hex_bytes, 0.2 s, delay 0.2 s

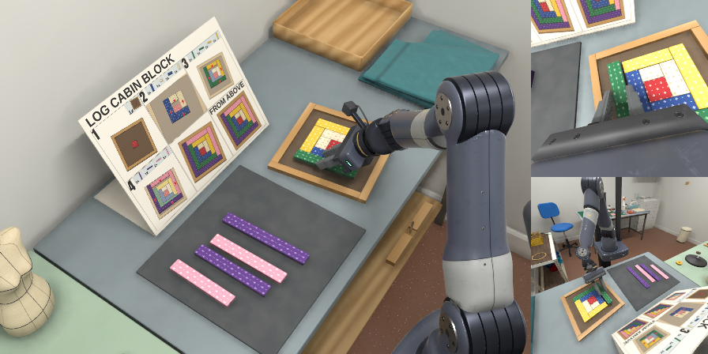R 119 1046 967, -62 72 32, 45 -1 89, 26. Base. Camera 1083, -1 75 66, 100 2 0

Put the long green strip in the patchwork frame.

7F4823805800800800FFE800800800
